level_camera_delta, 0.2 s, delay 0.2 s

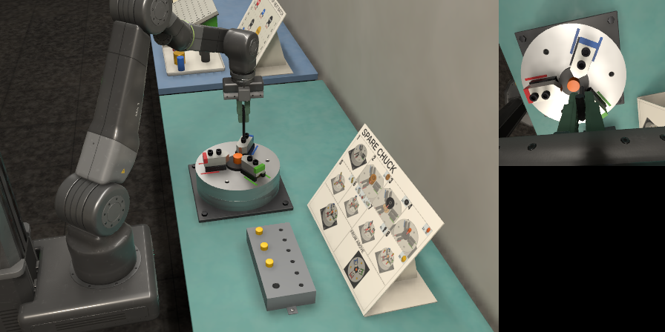R -20 813 1366, 0 100 0, 100 0 10, 8. Base. Camera 1051, 0 59 81, 100 0 0

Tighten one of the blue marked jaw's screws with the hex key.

R491497524500410500492 B500500500
